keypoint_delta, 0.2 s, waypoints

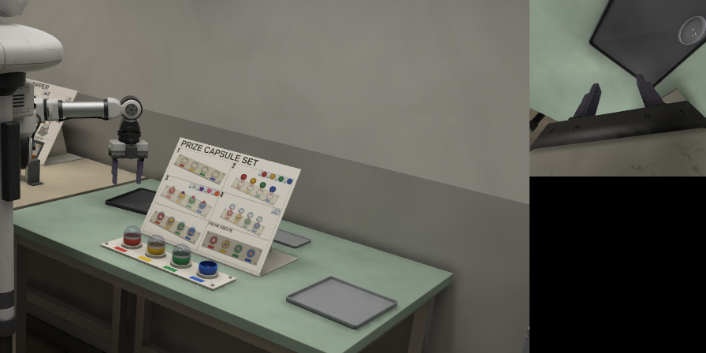R -360 649 2215, 0 100 -1, 91 1 41, 63. Base. Camera 1610, 3 26 97, 100 -10 0

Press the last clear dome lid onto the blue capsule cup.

R546501545502500498498500506 B501500500
